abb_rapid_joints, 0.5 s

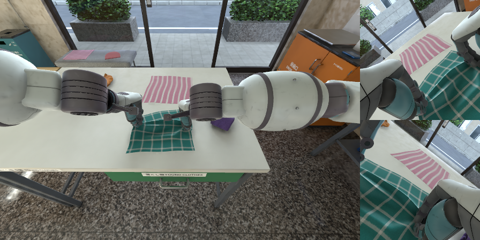R joints 115 42 -93 130 43 -82 84, 620 -24 818, 0 0 -100, 99 15 0, 0, tips 23 50 150, 29 66 152, 6 71 152. L joints 145 59 -121 138 49 -64 83, 601 166 866, 2 0 -100, -99 14 -2, 0, tips 20 -50 154, 31 -59 154, 5 -60 154. Torso joints 323. Base. Head 0 48. Camera 245 0 1271, 67 0 -74, 0 -100 0
T_ROB_R: MoveAbsJ [115.3,41.7,-93.3,130.3,42.5,-81.9,83.8], vmax, fine, tool0;
T_ROB_R: g_MoveTo 0.0;
T_ROB_R: Set_thumb [22.7,49.9,149.6];
T_ROB_R: Set_index [29.3,65.7,151.6];
T_ROB_R: Set_middle [5.7,71.3,152.2];
T_ROB_L: MoveAbsJ [145.4,59.3,-120.6,138.3,48.6,-64.3,82.9], vmax, fine, tool0;
T_ROB_L: g_MoveTo 0.0;
T_ROB_L: Set_thumb [19.8,-49.9,153.7];
T_ROB_L: Set_index [30.6,-59.2,153.9];
T_ROB_L: Set_middle [4.6,-59.7,154.4];
Set_torso [323.2];
Set_base [0.0,0.0,0.0];
Set_head [0.1,48.0];

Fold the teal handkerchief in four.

T_ROB_R: MoveAbsJ [115.1,41.7,-93.5,130.3,42.0,-81.9,83.9], vmax, fine, tool0;
T_ROB_R: g_MoveTo 0.7;
T_ROB_R: Set_thumb [22.0,46.7,151.5];
T_ROB_R: Set_index [29.5,67.7,153.5];
T_ROB_R: Set_middle [5.7,71.3,153.7];
T_ROB_L: MoveAbsJ [145.4,59.3,-120.6,138.2,48.7,-64.3,82.9], vmax, fine, tool0;
T_ROB_L: Set_thumb [25.6,-84.2,138.2];
T_ROB_L: Set_index [27.9,-39.0,144.1];
T_ROB_L: Set_middle [6.7,-50.0,149.0];
Set_base [0.0,0.1,0.0];
